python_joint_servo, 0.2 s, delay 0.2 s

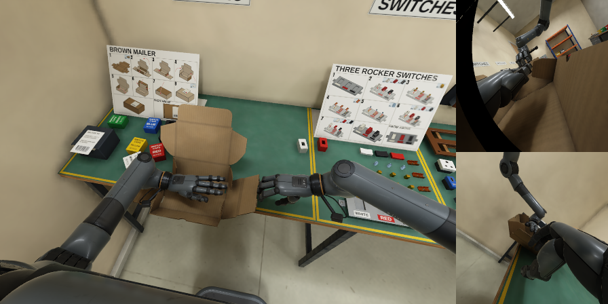R joints 29 60 -55 107 122 -40 -78, 433 -70 901, -1 43 -90, 0 90 43, 46, tips 17 16 124, 26 78 125, 6 79 125, -15 78 121. L joints 4 26 -8 78 103 -82 -92, 432 152 821, -4 -63 -78, -12 78 -62, 27, tips 58 -103 74, 33 -143 97, 6 -150 106, -22 -145 97. Torso joints 766. Base. Head 10 52. Camera 124 12 1514, 61 11 -79, 17 -98 0
right.servo_j([0.507, 1.050, -0.959, 1.873, 2.127, -0.706, -1.356])
right.gripper.move(0.046)
right.move_thumb(0.017, 0.016, 0.124)
right.move_index(0.026, 0.078, 0.125)
right.move_middle(0.006, 0.079, 0.125)
right.move_ring(-0.015, 0.078, 0.121)
left.servo_j([0.073, 0.449, -0.133, 1.362, 1.801, -1.438, -1.606])
left.gripper.move(0.027)
left.move_thumb(0.058, -0.103, 0.074)
left.move_index(0.033, -0.143, 0.097)
left.move_middle(0.006, -0.150, 0.106)
left.move_ring(-0.022, -0.145, 0.097)
torso.move(0.766)
base.move(0.000, 0.000, 0.000)
head.move(0.175, 0.907)

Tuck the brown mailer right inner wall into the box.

right.servo_j([0.737, 1.056, -1.251, 1.958, 1.744, -0.592, -0.920])
right.move_thumb(0.017, 0.015, 0.124)
right.move_middle(0.006, 0.079, 0.126)
right.move_ring(-0.016, 0.078, 0.121)
left.servo_j([0.075, 0.448, -0.133, 1.357, 1.801, -1.439, -1.609])
left.move_middle(0.006, -0.153, 0.102)
left.move_ring(-0.022, -0.144, 0.097)
